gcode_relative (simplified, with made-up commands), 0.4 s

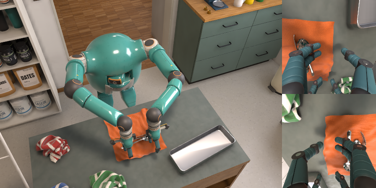R 634 -96 913, 9 0 -100, -100 1 -9, 30, tips 0 -24 146, 12 23 147, -12 23 146. L 638 47 916, 10 1 -99, 99 -1 10, 53, tips 0 41 146, 12 -29 147, -12 -28 147. Base. Camera 1252 -234 2101, -62 21 -76, 33 94 -1

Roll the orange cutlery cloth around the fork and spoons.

T1 G91 G1 X-0.1 Y0.1 Z-2.2 A0.0 B0.0 C0.0 S30.5
T2 G91 G1 X-0.1 Y0.3 Z-3.2 A-0.3 B0.0 C0.5 S37.4
T2 M100 (thumb) 0.0 -4.4 0.1
T2 M100 (index) 0.0 -0.6 0.0
T2 M100 (middle) 0.0 0.0 0.1
